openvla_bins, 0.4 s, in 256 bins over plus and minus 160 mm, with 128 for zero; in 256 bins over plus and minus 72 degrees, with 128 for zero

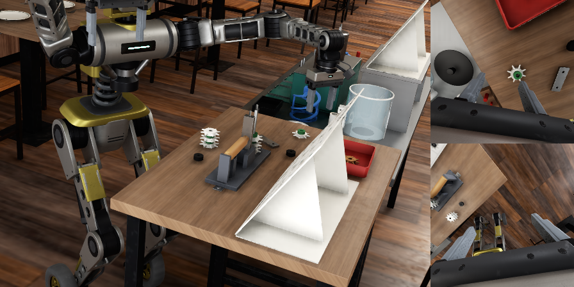R -224 -240 1351, -10 90 42, -80 19 -58, 110. L 322 -114 1839, -9 90 42, -88 13 -47, 66. Base. Camera 741, 10 -90 -42

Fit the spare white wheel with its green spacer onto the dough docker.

128 128 128 128 128 128 255 96 146 126 124 164 145 168 128 128 128
